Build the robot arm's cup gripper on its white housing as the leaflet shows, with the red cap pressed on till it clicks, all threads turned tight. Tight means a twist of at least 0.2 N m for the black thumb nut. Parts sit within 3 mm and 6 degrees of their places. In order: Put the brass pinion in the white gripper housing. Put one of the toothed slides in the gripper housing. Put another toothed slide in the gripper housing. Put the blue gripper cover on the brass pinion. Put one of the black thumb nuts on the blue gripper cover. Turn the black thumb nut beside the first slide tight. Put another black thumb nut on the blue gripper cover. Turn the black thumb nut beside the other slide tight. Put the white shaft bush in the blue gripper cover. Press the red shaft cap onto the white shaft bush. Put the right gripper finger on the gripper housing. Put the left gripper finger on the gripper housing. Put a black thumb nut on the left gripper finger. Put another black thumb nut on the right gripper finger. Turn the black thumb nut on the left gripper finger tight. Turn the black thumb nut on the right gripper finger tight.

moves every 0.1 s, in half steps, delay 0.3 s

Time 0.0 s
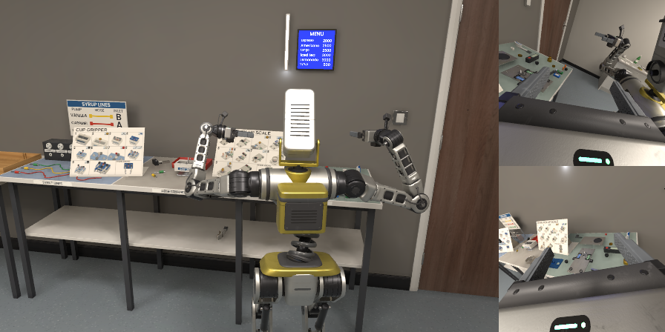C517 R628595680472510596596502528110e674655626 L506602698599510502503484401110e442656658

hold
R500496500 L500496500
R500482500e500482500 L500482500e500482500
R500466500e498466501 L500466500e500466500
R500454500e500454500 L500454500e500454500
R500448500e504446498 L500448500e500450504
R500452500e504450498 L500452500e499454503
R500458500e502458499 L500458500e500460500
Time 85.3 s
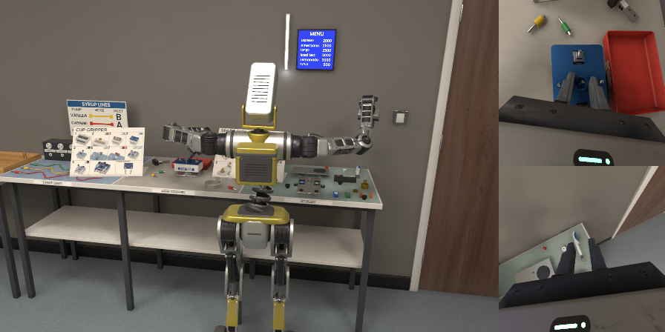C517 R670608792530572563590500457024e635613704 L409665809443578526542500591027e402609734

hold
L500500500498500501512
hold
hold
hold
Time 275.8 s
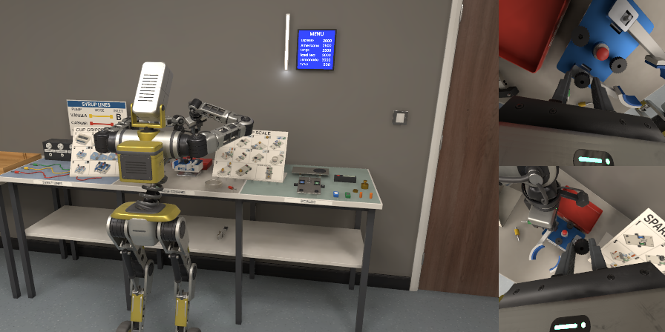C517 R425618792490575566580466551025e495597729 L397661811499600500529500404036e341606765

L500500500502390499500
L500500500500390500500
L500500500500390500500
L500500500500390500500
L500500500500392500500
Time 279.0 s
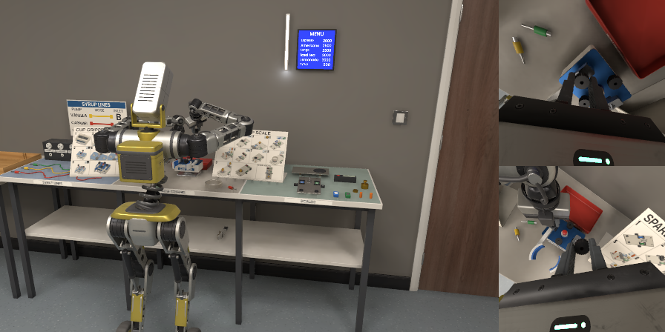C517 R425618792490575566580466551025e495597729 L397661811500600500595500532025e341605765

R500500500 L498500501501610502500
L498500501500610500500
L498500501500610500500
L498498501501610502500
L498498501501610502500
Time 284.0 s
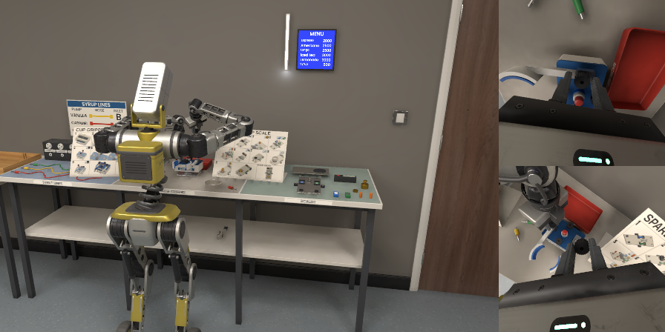C517 R425618792490575566579466551025e495597729 L397661811500600500518500598036e341604765

L500500500500496500500
L500500500500500500464
hold
hold
hold
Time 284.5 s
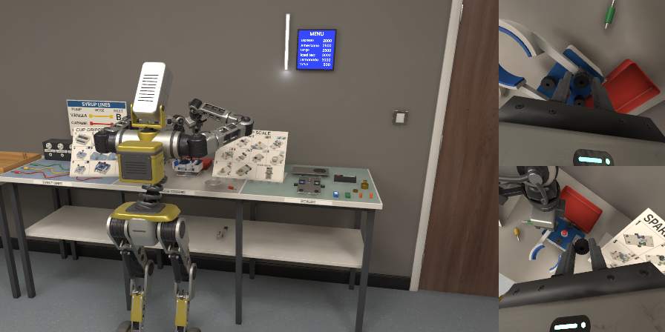C517 R426618792490575566579466551025e495597729 L397661811499600500469500595036e341604765

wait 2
L500500500500546500500
L500500500500590500500
L500500500500608500500
L500500500500610500500
L500500500498610501500
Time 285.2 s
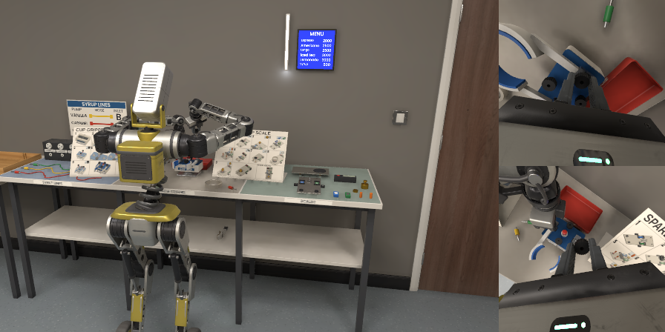C517 R426618792490575566580466551025e495597729 L397661811499600500482500598026e341604765

L500500500498610501500
L499500498498610501500
L499500498500610500500
L499500498500610500500
L500500500498610501500
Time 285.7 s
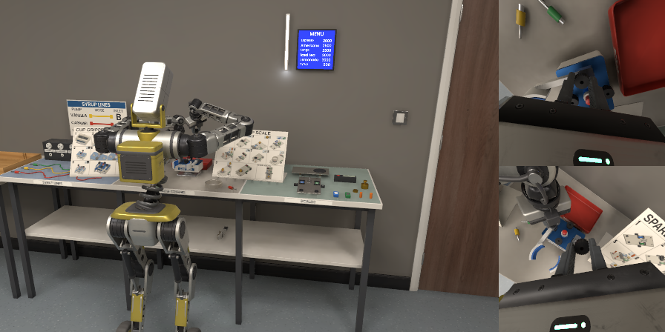C517 R426618792490575566580466551025e495597729 L397661811500600500574500567026e341605765

L500500500499610503500
L498500501501608502500
L497500499500608500500
L498500501499610503500
L498500501499610503500
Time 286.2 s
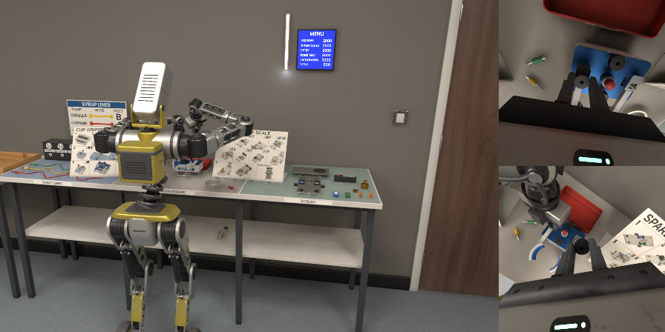C517 R426618792490575566580466550025e495597729 L398661811500600500596500472026e341606765

L498500501501610502500
L498500501501610502500
L498500501501610502500
L498500501501610502500
L498498501501610502500
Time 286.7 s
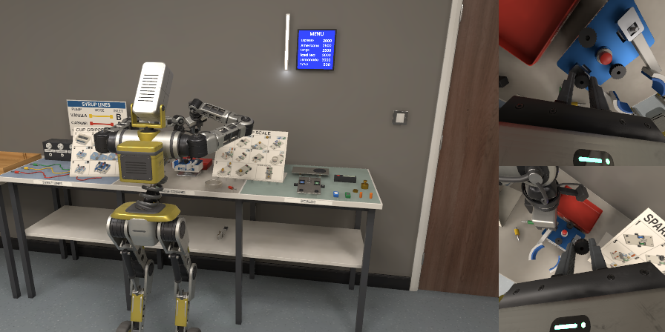C517 R426618792490575566580466551025e495597729 L398661811500600500526500404026e341606765

L498498501501610502500
L498498501500610500500
L498498501500610500500
L498498501501608502500
L498498501501608502500
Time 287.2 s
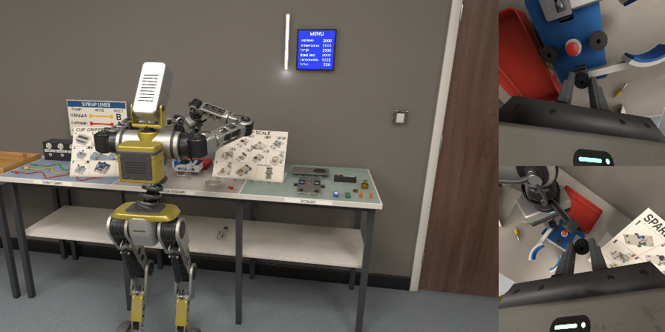C517 R426618792490575566580466551025e495597729 L398661810500600500431500427026e341607765

L498498501499610503500
L498498501498610501500
L498498501500602500510
L498498501500564500500
L500498500501524502500
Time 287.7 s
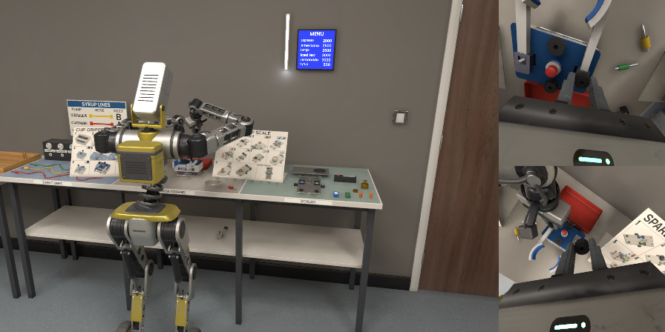C517 R426618792490575566580466551025e495597729 L397661810500600500402500521026e341607766

hold
L502502499500494500500
L500500500500456500500
L500500500500416500500
L502500499500396500500
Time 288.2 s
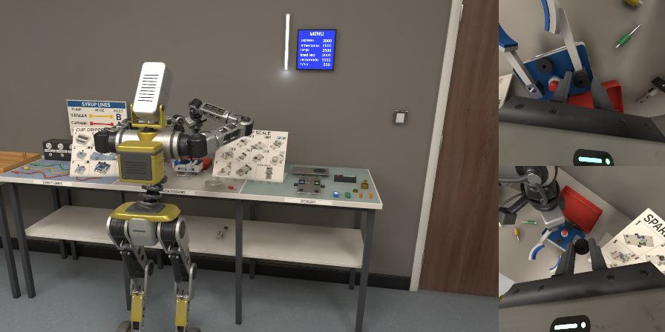C517 R426618792490575566580466551025e495597729 L397661811499600501424499564036e341607765

L500500500500394500500
L500500500502394499500
L500500500502394499500
L500500500500394500500
L500500500500394500500
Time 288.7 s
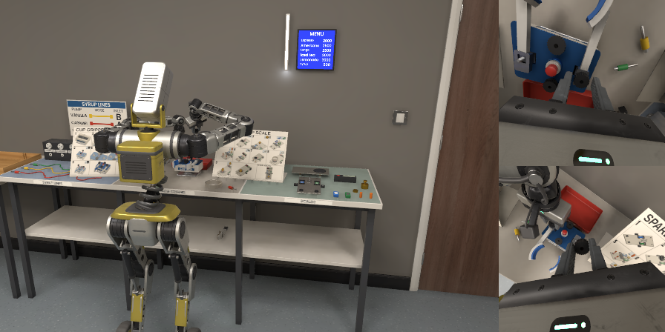C517 R426618792490575566580466551025e495597729 L397661811499600500400499499036e342607765

L500500500502394499500
L500500500502394499500
L500500500500394500500
L500500500500394500500
L500500500502392499500
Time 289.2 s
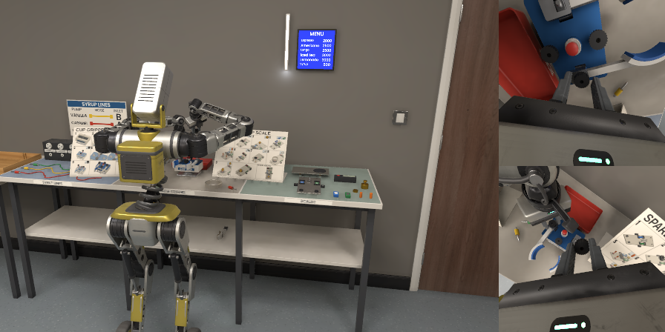C517 R426618792490575566580466551025e495597729 L397661811499600500446500416036e341607765

L498500501502392499500
L500500500500394500500e502492499
L500500500500394500500
L502500499500394500500
L500500500500394500500
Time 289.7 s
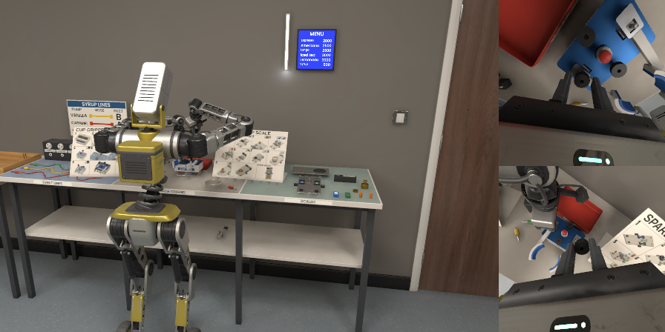C517 R425618792490575566579466551025e495597729 L397661811499600500541501409036e341607765

L500500500500394500500
L500500500502394499500
L500500500502394499500
L500500500500394500500
L500500500500394500500
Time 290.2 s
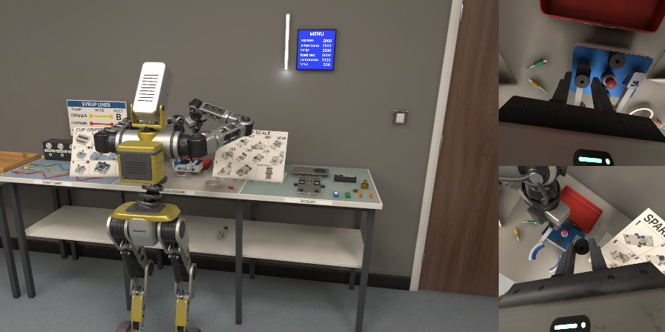C517 R426618792490575566579466551025e495597729 L397661811499600500599501485036e342605765

L500500500500400500500
L500500500500438500500
L500500500500478500500
hold
L500500500500500500464
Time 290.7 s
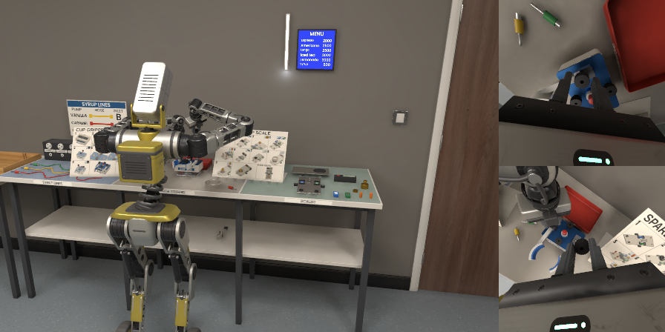C517 R426618792490575566580466551025e495597729 L397661811500600500568500573036e341605765

hold
hold
hold
hold
hold
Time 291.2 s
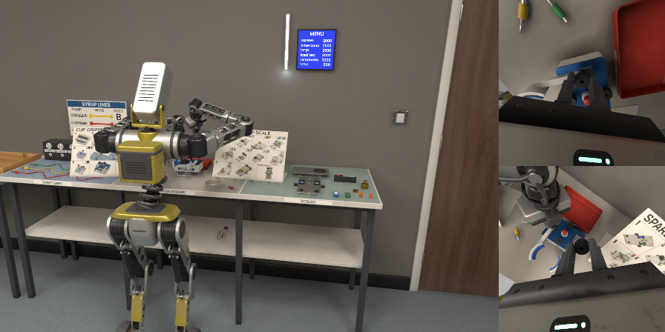C517 R426618792490575566579466551025e495597729 L397661811500600500561500579026e341605765

L500500500500540500500
L500500500500582500500
L498500501500598500500
L498500501500598500500
L498500501500598500500
L500500500498598501500
L500500500498598501500
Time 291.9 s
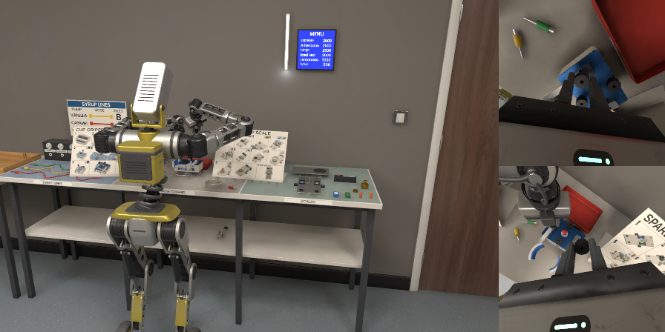C517 R426618792490575566580466551025e495597729 L397661811500600500591500543026e341605765

L497500499500598500500
L497500499500598500500
L497500499499598503500
L498500501499598503500
L498500501498598501500
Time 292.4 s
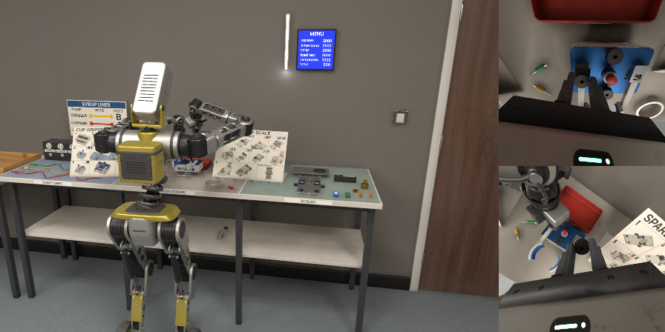C517 R426618792490575566580466551025e495597729 L397661811500600500589500454026e341606765

L498500501500598500500
L498500501501596502500
L498498501501588502500
L498498501501580502500
L498498501500578500500
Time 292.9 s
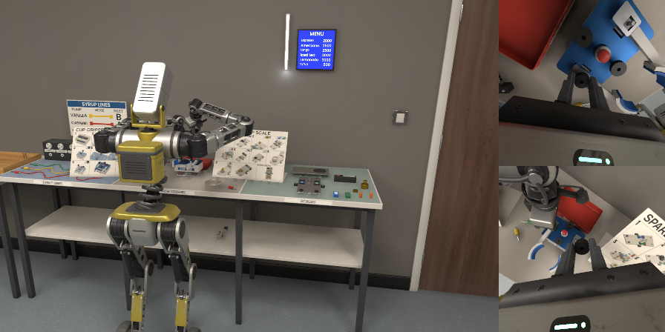C517 R426618792490575566580466550025e495597729 L398661811500600500519500402026e341607765

L498498501500578500500
L500500500500570500500
L502500499500562500500
L501500497498560501500
L501500497498558501500
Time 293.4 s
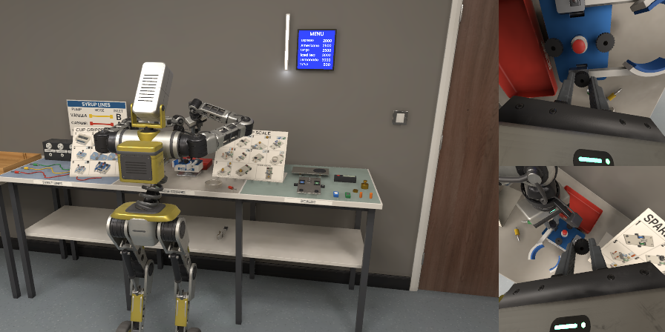C517 R425618792490575566579466551025e495597729 L397661811500600500447500415026e341607765

L501500497500538500500
L501500497500518500500
L499500498
hold
L499500498500506500500
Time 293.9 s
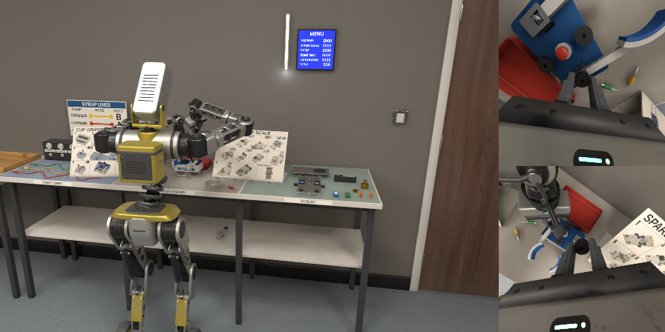C517 R426618792490575566580466551025e495597729 L397661811500600501415500448026e341607766

L499500498500526500500
L499500498498544501513
L499500498498534501500
L500500500500514500500
hold
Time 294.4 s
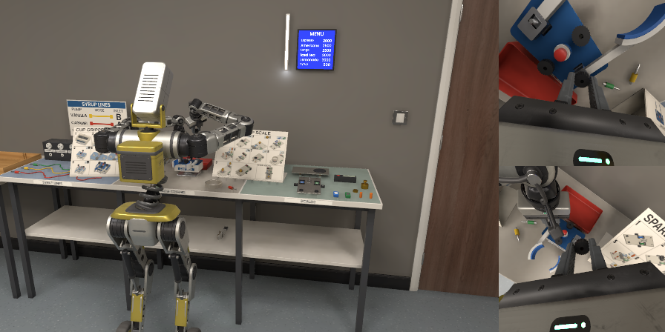C517 R426618792490575566580466551025e495597729 L397661811500600501411500455026e341607766

hold
hold
R494520510492468497500 L500476500
R488542517484434495500 L499454498502500499500
R488546517481420494500 L496450493513500496500
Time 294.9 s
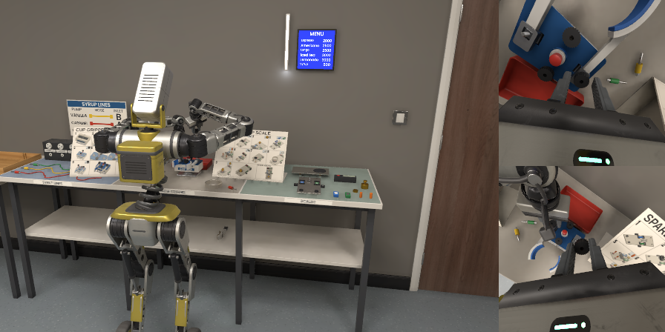C517 R426618792490575566579466551025e495597729 L397661811500600500405500469039e341607765

R488540513482418491500 L491458487522500491500
R489534510484418486500 L486468480527500487500
R493534508485418483500 L485480479528500484500
R496532506488418481500 L487486478528500484500
R498530505493416481500 L488490477528502484500
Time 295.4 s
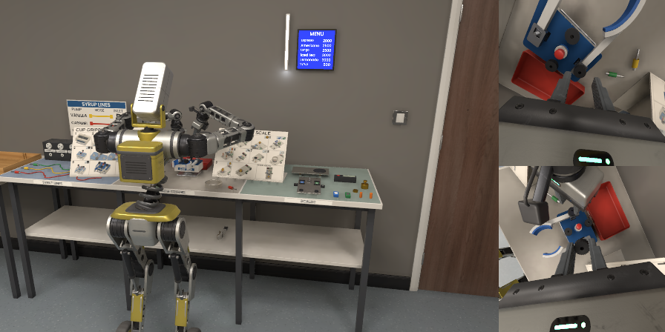C517 R423628796462584538532473591025e496604729 L396650809504599512405508469039e334602766

R501530506496416479500 L488492477528502484500
R502530508498418479500 L486492476528500484500e441494485
R504530512502418477500 L486492476528500484500
R504528513506416477500 L487490473527500482500
R505528515510416479500 L481490467525500483500
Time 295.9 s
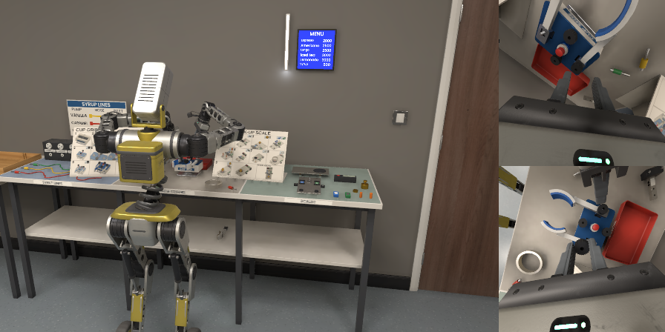C517 R422636797463593500456482588025e483606739 L393647802518591538408529475039e314601763

R505530515512418480500 L480490465523500484500
R504534518516418483500 L488494477515502490500
R505536522517418485500
R505540522517420489500
R502542521518426491500 L500500500
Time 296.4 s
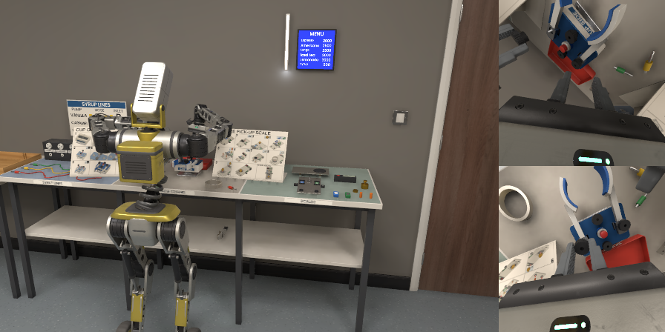C517 R423644801488599488405492530025e468604747 L388645794531575558413548484039e300602758

R500540513513448496500
R499532507508472498500
R501520502
hold
R500500500500498500500
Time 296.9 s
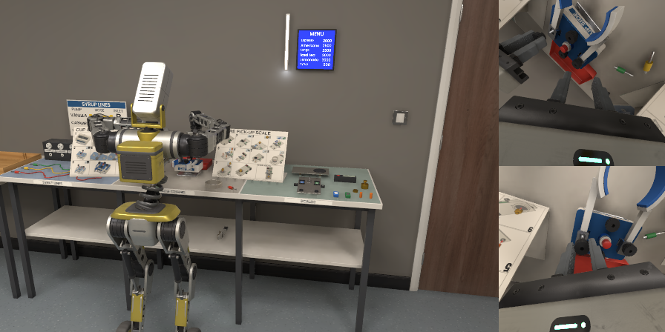C517 R424655806500600499405500469025e465607748 L388644794532575559413548485039e299602757

hold
hold
R497500499
R497502499500502500500
R499504498
R499506498
